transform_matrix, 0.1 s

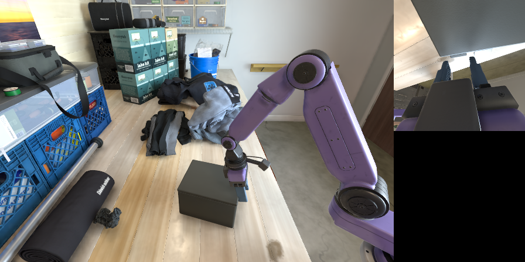R 374 125 164, -21 -20 -96, 68 -73 0, 43. Camera 58 495 690, 74 -43 -52, -50 -87 0
matrix: 0.703 0.680 -0.210 0.374 0.650 -0.734 -0.198 0.125 -0.289 0.002 -0.957 0.164; gripper: 0.043

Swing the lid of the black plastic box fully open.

matrix: 0.727 0.680 -0.101 0.374 0.673 -0.734 -0.094 0.125 -0.138 0.000 -0.990 0.153
